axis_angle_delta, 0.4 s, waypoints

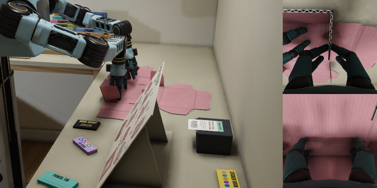R 394 107 15, 0 0 -100, -18 -98 0, 112, tips 18 -66 131, 19 66 131, -19 66 131, -19 -66 131. L 447 235 48, 19 -4 -98, 19 98 0, 0, tips 19 5 130, 19 -8 127, -19 -24 131, -19 24 131. Base. Camera 452 -1451 655, 3 92 -39, 100 -2 3

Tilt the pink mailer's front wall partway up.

right position: 0.0 -0.1 -0.8; rotation: -0.62 0.29 0.73 0.2; gripper: 10.0; thumb: 0.0 0.2 0.1; index: 0.0 -0.4 0.2; middle: 0.0 -0.6 0.2; ring: 0.0 0.6 0.2
left position: 0.4 0.0 -0.9; rotation: -0.35 -0.94 0.00 0.8; thumb: 0.0 -1.3 -0.6; index: 0.0 1.6 -0.9; middle: 0.0 0.0 0.0; ring: 0.0 0.0 0.0
base: 0.0 0.0 0.0
